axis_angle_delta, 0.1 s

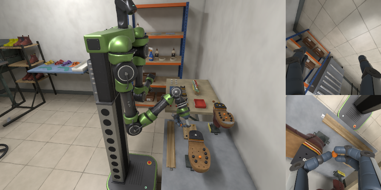R 410 -148 1033, 0 1 -100, -67 74 1, 4, tips 0 -11 129, 12 10 131, -12 10 131. L 83 564 884, -2 48 -88, -70 -63 -33, 126, tips 0 75 145, 12 -74 147, -12 -74 147. Base. Camera 306 -954 1703, -16 86 -48, 99 16 -3

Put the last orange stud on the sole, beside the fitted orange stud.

right position: 2.8 -6.2 0.8; rotation: -0.99 -0.15 -0.02 0.5; gripper: 0.0; thumb: 0.0 0.3 -0.1; index: 0.0 -0.2 -0.1; middle: 0.0 -0.2 -0.2
left position: 0.0 0.0 0.0
base: 0.0 0.0 0.0
